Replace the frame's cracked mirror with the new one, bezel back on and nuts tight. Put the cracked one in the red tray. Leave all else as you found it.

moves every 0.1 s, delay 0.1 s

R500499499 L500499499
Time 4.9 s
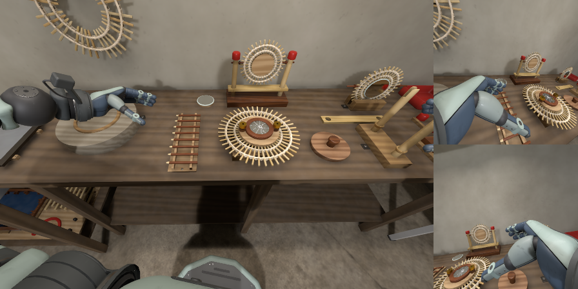C550 R601555308422535551541468585080t513490603i518589604m503590605r489590602e624587205 L457567336588548497500495400081t513510603i518411604m503411605r489410602e377572263 E510550

Lm500501500
Li498500500m500516499r500509501
Li497500500m500537488r500536496
R499500499 L499500499i496500500m501548468r502554473
Li497500500m502537463r502545457
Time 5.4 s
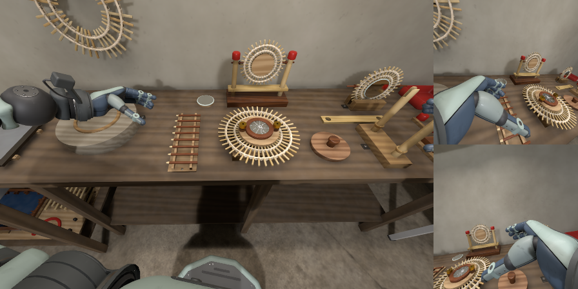C550 R601555308422536551541468585080t513490603i518589604m503590605r489590602e624587205 L458567336588548497500495400074t513510603i516411604m503437600r489432602e377571263 E510550

Lm502517472r502522461
Li499500500m501504487
Lm500501494r500501493
Lm500500496r500500496
